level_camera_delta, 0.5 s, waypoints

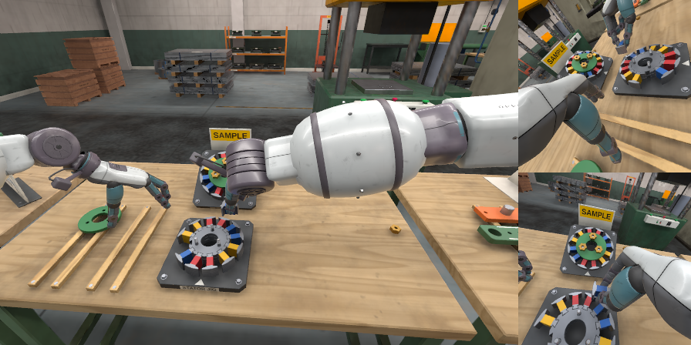R -70 413 498, -32 94 12, 32 -1 95, 0, tips 21 43 152, 25 71 154, 9 56 79. L -330 443 507, 1 100 0, -81 1 -59, 119, tips 21 14 152, 30 -128 154, 5 -130 154. Base. Head 4 32. Camera 520, 0 53 85, 100 0 0

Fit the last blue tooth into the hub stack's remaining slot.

R394506430499462501499t508533486i505468484m500499501 L500500500t500500500i500498499m500500500 B500500500
